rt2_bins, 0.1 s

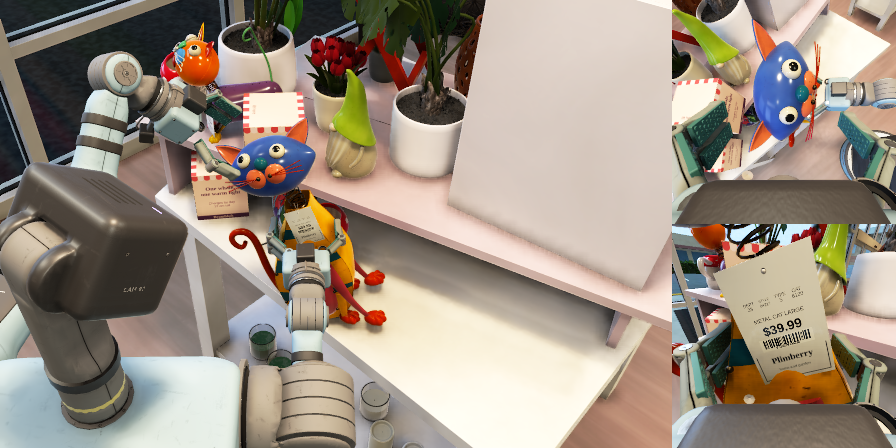R 581 -203 230, 100 1 -4, 1 -100 5, 107. L 558 -85 436, 22 -68 -70, -97 -10 -20, 120. Camera -345 -208 1101, 73 -4 -68, -3 -100 3

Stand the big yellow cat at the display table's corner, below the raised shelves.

0 128 128 128 128 128 128 55 130 121 121 128 128 128 0
